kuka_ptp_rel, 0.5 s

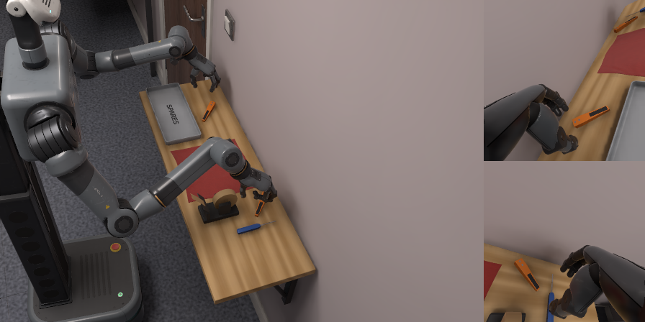R joints 21 22 -15 99 6 -83 38, 630 -260 993, -1 1 -100, 96 -29 -1, 55, tips 17 8 124, 27 80 125, 6 80 125, -13 40 67. L joints 10 34 -3 105 42 -73 -9, 578 324 965, 0 1 -100, -92 39 1, 49, tips 17 -13 124, 26 -79 125, 6 -80 125, -13 -40 67. Torso joints 761. Base. Camera 254 -1188 2254, 22 63 -74, 97 -24 7

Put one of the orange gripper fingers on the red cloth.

R: PTP_REL {A1 8.86, A2 -8.52, A3 -10.80, A4 -22.38, A5 -11.39, A6 3.67, A7 24.48}
R: GRIP(46.5)
R: SET_thumb({thumb_x 0.0, thumb_y 1.7, thumb_z 0.0})
R: SET_index({index_x 0.0, index_y -2.9, index_z -0.5})
R: SET_middle({middle_x 0.0, middle_y -3.0, middle_z -0.4})
R: SET_ring({ring_x -0.1, ring_y 0.1, ring_z -1.2})
L: PTP_REL {A1 6.59, A2 -1.15, A3 -4.50, A4 -14.02, A5 5.95, A6 5.56, A7 -12.29}
L: GRIP(40.0)
L: SET_thumb({thumb_x 0.0, thumb_y -1.5, thumb_z -1.0})
L: SET_index({index_x -0.3, index_y 2.5, index_z -0.5})
L: SET_middle({middle_x 0.0, middle_y 4.0, middle_z -0.5})
